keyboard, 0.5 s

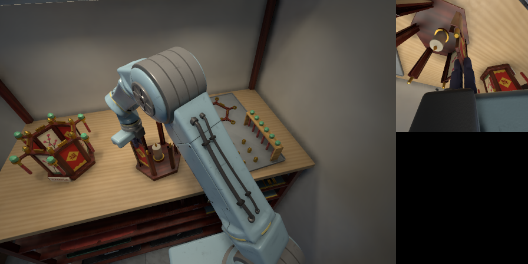R -226 544 468, 1 100 -1, -57 0 -82, 4. Base. Camera 747, 0 72 69, 100 0 0

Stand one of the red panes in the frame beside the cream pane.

> f34 x4
